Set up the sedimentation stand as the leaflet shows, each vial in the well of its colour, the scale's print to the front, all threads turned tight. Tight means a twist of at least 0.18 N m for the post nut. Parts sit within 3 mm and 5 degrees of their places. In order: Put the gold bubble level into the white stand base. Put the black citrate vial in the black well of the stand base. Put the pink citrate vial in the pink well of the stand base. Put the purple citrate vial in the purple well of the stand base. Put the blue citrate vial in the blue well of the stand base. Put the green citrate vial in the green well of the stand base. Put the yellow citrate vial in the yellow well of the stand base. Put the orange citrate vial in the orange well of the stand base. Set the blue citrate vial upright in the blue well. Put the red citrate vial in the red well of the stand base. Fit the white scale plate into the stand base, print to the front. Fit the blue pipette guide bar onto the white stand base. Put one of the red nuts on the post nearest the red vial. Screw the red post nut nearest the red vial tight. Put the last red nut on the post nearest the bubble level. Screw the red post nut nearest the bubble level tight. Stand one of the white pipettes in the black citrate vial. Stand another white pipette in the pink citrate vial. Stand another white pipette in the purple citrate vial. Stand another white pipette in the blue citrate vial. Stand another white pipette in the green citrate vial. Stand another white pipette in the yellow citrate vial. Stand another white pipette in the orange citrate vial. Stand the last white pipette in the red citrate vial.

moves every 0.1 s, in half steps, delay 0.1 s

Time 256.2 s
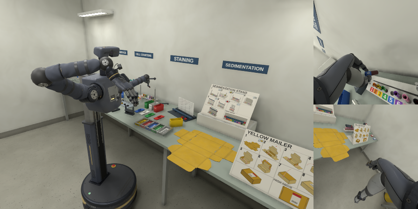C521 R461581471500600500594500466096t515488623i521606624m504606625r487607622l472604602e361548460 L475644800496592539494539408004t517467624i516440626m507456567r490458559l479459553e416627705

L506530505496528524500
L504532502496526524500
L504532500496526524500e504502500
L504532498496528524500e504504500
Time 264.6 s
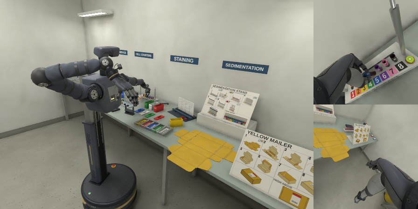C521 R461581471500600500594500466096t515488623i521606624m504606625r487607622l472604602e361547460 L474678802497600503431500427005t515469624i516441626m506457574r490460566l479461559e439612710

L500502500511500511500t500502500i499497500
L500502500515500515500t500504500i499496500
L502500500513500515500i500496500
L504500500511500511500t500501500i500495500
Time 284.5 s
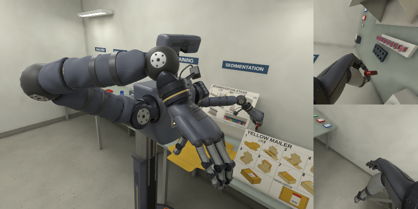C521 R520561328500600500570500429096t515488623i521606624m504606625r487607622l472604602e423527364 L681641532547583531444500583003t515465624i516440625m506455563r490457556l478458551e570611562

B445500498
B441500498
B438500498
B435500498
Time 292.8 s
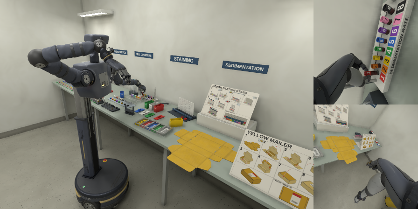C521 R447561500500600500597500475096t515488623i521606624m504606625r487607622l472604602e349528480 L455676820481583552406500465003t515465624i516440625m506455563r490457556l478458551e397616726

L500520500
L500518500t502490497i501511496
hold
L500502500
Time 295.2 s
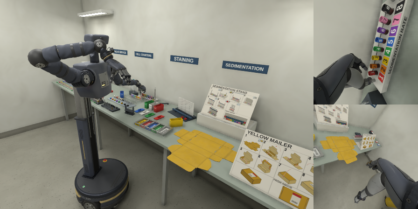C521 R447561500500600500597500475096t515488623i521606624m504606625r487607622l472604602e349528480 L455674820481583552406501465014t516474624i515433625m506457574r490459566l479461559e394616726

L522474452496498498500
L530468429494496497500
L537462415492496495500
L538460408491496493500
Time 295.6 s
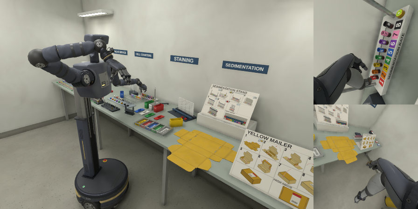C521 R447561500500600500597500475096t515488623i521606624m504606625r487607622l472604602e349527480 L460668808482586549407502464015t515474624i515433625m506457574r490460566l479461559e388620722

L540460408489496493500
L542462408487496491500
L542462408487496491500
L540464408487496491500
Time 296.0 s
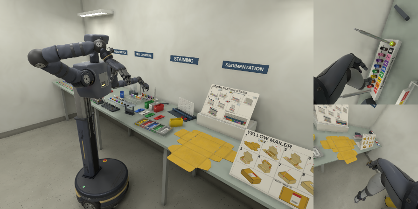C521 R447561500500600500597500475096t515488623i521606624m504606625r487607622l472604602e349527480 L469660788486590542408504461015t515474624i515433625m506457574r490460566l479461559e386625718

L540462408487496491500
L540462406487496491500
L540462408487496493500
L540462408487496493500
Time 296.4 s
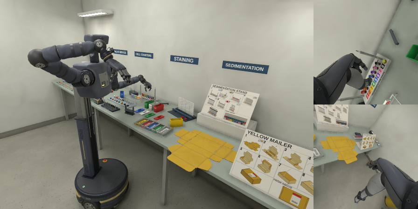C521 R447561500500600500597500475096t515488623i521606624m504606625r487607622l472604602e349527480 L478651767492594533410507457015t515474624i515433625m506457574r490460566l479461559e389629714

L542464408487496493500
L542464408489496493500
L542464408491496493500
L544466408491498493500
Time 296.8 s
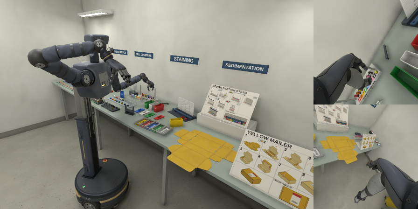C521 R447561500500600500597500475096t515488623i521606624m504606625r487607622l472604602e349527480 L487644747496597526412509454015t515474624i515433625m506457574r490460566l479461559e397632712

L547468410494498497500e550498498
L545470414496498498500e554492501
L541472420
L533480437
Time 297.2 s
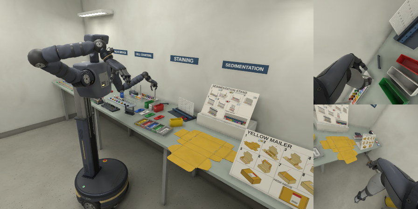C521 R447561500500600500597500475096t515488623i521606624m504606625r487607622l472604602e349527480 L497637728498597522413509452015t515474624i515433625m506457574r490460566l479461559e408631711

L523486458
L512492479
hold
hold
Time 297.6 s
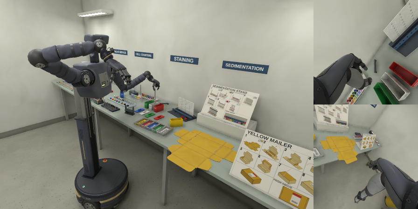C521 R447561500500600500597500475096t515488623i521606624m504606625r487607622l472604602e349527480 L501634720498598522413509452015t515474624i515433625m506457574r490460566l479461559e413630711

hold
hold
Lt499504501i500494501m500500504r500500501
Lt499515502i500484502m499498519r500502512l501502506
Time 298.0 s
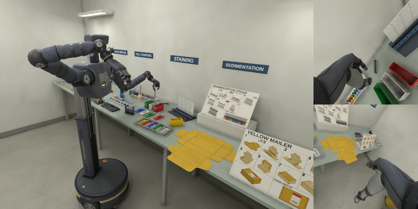C521 R447561500500600500597500475096t515488623i521606624m504606625r487607622l472604602e349527480 L501634720498598522413509452016t515475625i515431626m506457575r490460566l479461559e413630711

Lt499528501i501474501m498478542r499492537l501500525
Lt500532498i503470498m496445544r495461552l497477545
Lt501523496i505480497m498448527r498435539l490443538
Li504489498m500466507r499451517l493442516
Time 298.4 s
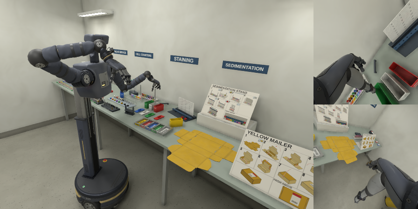C521 R447561500500600500597500475096t515488623i521606624m504606625r487607622l472604602e349527480 L501634720498598522413509452089t515508624i518398625m503411626r487423622l475437608e413630711

Lm501483500r501476501l497461495
Li501499500r500489498l501486495
Lr500492498l501495498
Ll500498499 B500500499
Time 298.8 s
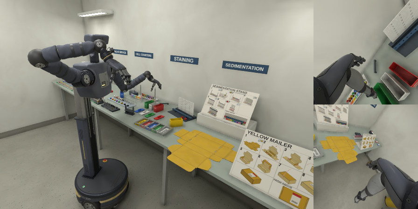C521 R447561500500600500597500475096t515488623i521606624m504606625r487607622l472604602e349527480 L501634720498598522413509452096t515512623i521395624m504394626r487395622l472398603e413630711

Ll500498499 B500500491
B500500475
R498500498 L500500498 B500500457
B500500443
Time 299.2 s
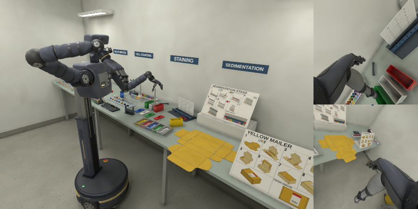C521 R440561495500600500595500469096t515488623i521606624m504606625r487607622l472604602e340527481 L509635711500598522410509458096t515512623i521394624m504394626r488393622l472396603e420630707

R496500494 L499498494 B500500436
L500498496500502500500 B500500435
B500500440
B500500450
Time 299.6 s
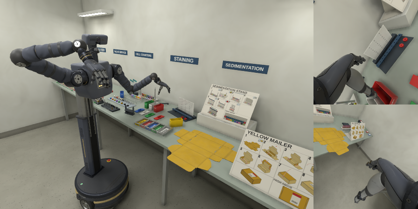C521 R417561482500600500587500451096t515488623i521606624m504606625r487607622l472604602e317528488 L526634681504598521403509477096t515512623i521394624m504394626r488393622l472396602e438630695

B500500464
R502500502 B500500482
L500500504 B506500496
R504500504 L501502506500498500500 B519500502
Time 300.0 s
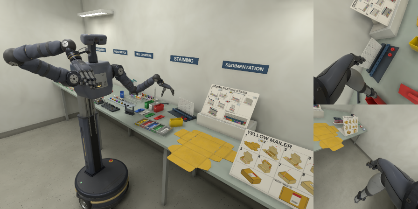C521 R409561479500600500584500445096t515488623i521606624m504606625r487607622l472604602e309528491 L531634670506598521402509483096t515512623i521394624m504394626r488393622l472396602e444630690

B532500502
B534500501
R513506489 L509504491 B525500500
B511500503
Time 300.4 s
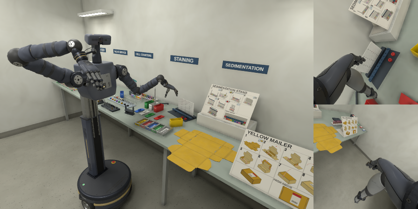C521 R423562471499600500584501446096t515488623i521606624m504606625r487607622l472604602e320527484 L543635663504598522402508482096t515512623i521394624m504394626r488393622l472396602e454631683

B501500514
B498500531
R489494513 L491496511 B498500548
R510502501 L504504504 B500500560
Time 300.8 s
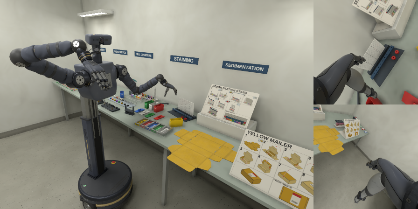C521 R429560477501600500588499453096t515488623i521606624m504606625r487607622l472604602e330527480 L534633678504598522404510474096t515512623i521394624m504394626r488393622l472396602e448630689

B501500565
B501500563
B500500556
B499500544
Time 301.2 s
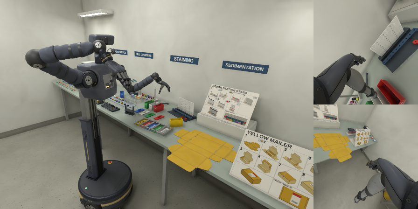C521 R454561488500600500595500470096t515488623i521606624m504606625r487607622l472604602e353527474 L519635706499598522410509457096t515512623i521394624m504394626r488393622l472396602e430631701

B499500527
R500500496 L502500496
R503502492 L507500491
hold
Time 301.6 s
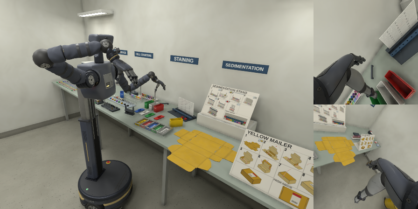C521 R458561492500600500597500475096t515488623i521606624m504606625r487607622l472604602e359527473 L513635712498598522412509453096t515512623i521394624m504394626r488393622l472396602e425631703

hold
hold
hold
hold
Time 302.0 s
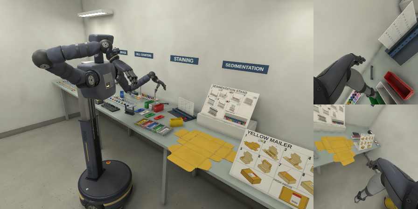C521 R458560492500600500597500474096t515488623i521606624m504606625r487607622l472604602e359527473 L513634712498598522412509453096t515512623i521394624m504394626r488393622l472396602e425630703

hold
R500502498
hold
hold
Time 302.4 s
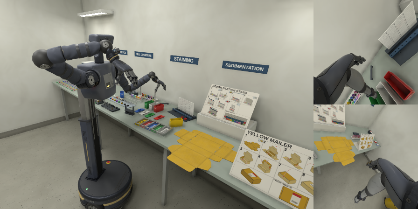C521 R458561492500600500597500474096t515488623i521606624m504606625r487607622l472604602e359528473 L513634712498598522412509453096t515512623i521394624m504394626r488393622l472396602e425630703

R500498502
hold
hold
hold
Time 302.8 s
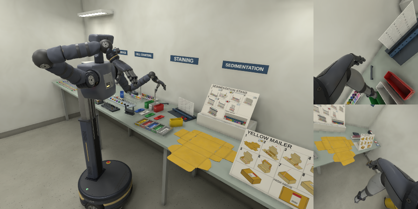C521 R458561492500600500597500474096t515488623i521606624m504606625r487607622l472604602e359527473 L513634712498598522412509453096t515512623i521394624m504394626r488393622l472396602e425630703

hold
hold
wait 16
L514496497t500486502i500511501m500508500r500508500l500506503
L532494493t500483501i500515501m500512499r500512500l500509505
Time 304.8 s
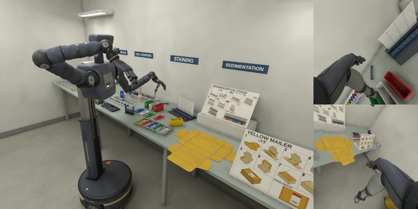C521 R458561492500600500597500474096t515488623i521606624m504606625r487607622l472604602e359527473 L514634712498598522412509453096t515512623i521395624m504394626r488394622l472396603e426630703

L557496485498498498500t500485501i500513500m500511500r500512500
L579500479496498496500t500489500i500511500m500512500r500512500l500506503
L592504474494498495500t499487500i500512500m500512500r500512500l500508503
L594510470491498493500t500487500i500512500m500512500r500512500l500510502
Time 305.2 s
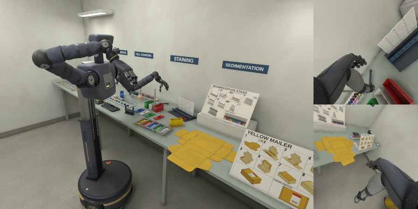C521 R458561492500600500597500474096t515488623i521606624m504606625r487607622l472604602e359527473 L527634708499598520413509451065t515492625i521414625m504410625r488411622l472406608e439628700

L593516466489496491500t500489500i500512500m500512500r500512500l500512501
L593520462489496491500t500491500i500512500m500512500r500512500l500511500
L593522460491496491500t500491500i500511500m500512500r500512500l500511500
L591522460491496491500t500492500i500505500m500510500r500505500l500511500
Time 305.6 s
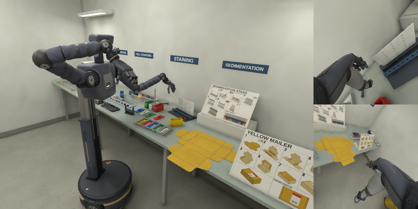C521 R458561492500600500597500474096t515488623i521606624m504606625r487607622l472604602e359527473 L547637701504599512415510448035t515478625i521430625m504426625r488426622l472422609e454626690

L593520460491496493500t500497500i500503500m500505500r500505500l500504500
L593518462491498493500i500502500m500501500r500504500l500505500
L593516464t500495498i500504499m500501499
L588516468t500497500i500501500m500501500
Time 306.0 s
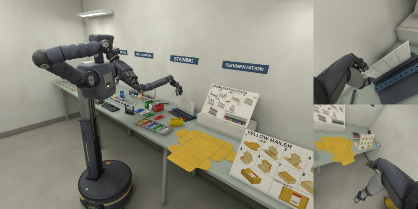C521 R458561492500600500597500474096t515488623i521606624m504606625r487607622l472604602e359527473 L568642693508599506417510446024t515473625i521435625m504433625r488433622l472431610e468619678

L572512474t500494499i500502500m500502500
L553510481t501492498i500504499m500503499
L527508490t500503500i500499500m500501500
hold
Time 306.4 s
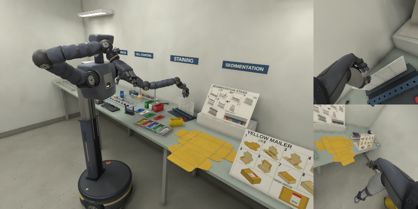C521 R458561492500600500597500474096t515488623i521606624m504606625r487607622l472604602e359527473 L582644688509599506417511446013t516465623i521439625m504436624r488434622l472432610e477610671

L500502500500498498500i500496501m500499501
hold
hold
hold
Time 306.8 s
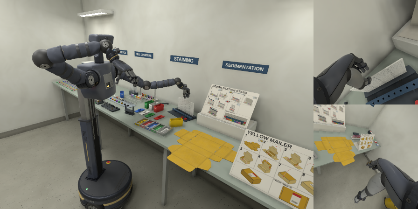C521 R458561492500600500597500474096t515488623i521606624m504606625r487607622l472604602e359527473 L582644688509599506417511445022t515472624i521435626m504435625r488434622l472432610e477610670

hold
hold
L498514498500502498500
L499528494
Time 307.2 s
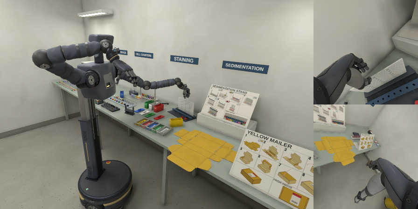C521 R458561492500600500597500474096t515488623i521606624m504606625r487607622l472604602e359527473 L582645688510599506417512446023t515472624i521435626m504435625r488434622l472432610e476611670

L499538494
L500538496
L500538498
L500530500
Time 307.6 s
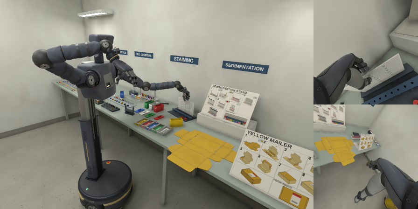C521 R458561492500600500597500474096t515488623i521606624m504606625r487607622l472604602e359527473 L582653687510599506417512446023t515472624i521435626m504435625r488434622l472432610e476613669

L498516500
hold
L500500500
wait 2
Lt500497501i500505500m500505500r500504500l500505500
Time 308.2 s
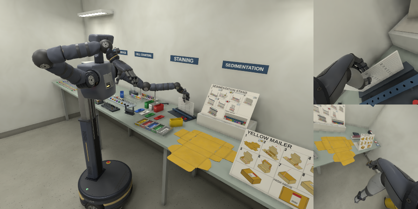C521 R458561492500600500597500474096t515488623i521606624m504606625r487607622l472604602e359527473 L582656687510599506417512446023t515472624i521435626m504435625r488434622l472432610e476613669

Lt500496501i500506500r500505500l500506500
Lt500495500i500506500m500506500r500505500l500506500
Lt500494500i500506500m500506500r500505500l501506500
Lt500494500i500506500m500506500r500505500l501506500
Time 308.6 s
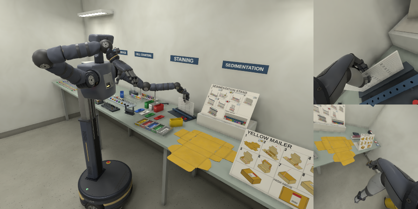C521 R458561492500600500597500474096t515488623i521606624m504606625r487607622l472604602e359527473 L582656687510599506417512446010t515467625i521442626m504442626r488440622l472440610e476613669

Lt500495500i500507500m500506500r500505500l500506500
Lt500494500i500506500m500506500r500505500l500505500
Lt500497499i500503499m500502499r500506500l500504500
Lt501491496i500505497m500502498r500507500l500505499
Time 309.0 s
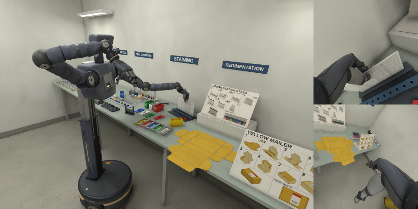C521 R458561492500600500597500474096t515488623i521606624m504606625r487607622l472604602e359527473 L582655687510599506417512446001t515463625i521448626m504447626r488447622l472447610e476613669

Lt502483493i499507496m500503497
Lt502476491i499508496m500504498r500503499
Lt502477491r501504498l501501500
hold
